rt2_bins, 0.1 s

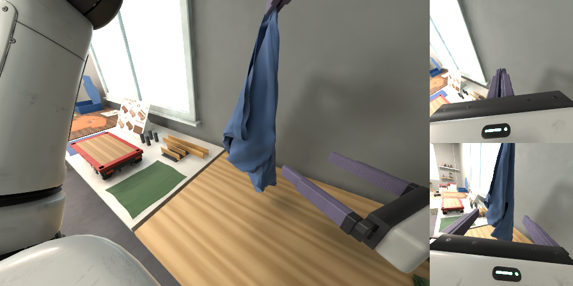R 462 38 1164, 52 85 -7, 85 -53 0, 128. L 569 220 1465, 76 61 -20, 63 -78 0, 4. Base. Head 38 30. Camera 142 56 1359, 68 53 -50, 62 -79 0

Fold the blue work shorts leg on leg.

0 129 127 129 128 128 128 0 131 121 128 128 128 125 255 128 128 131 128 128
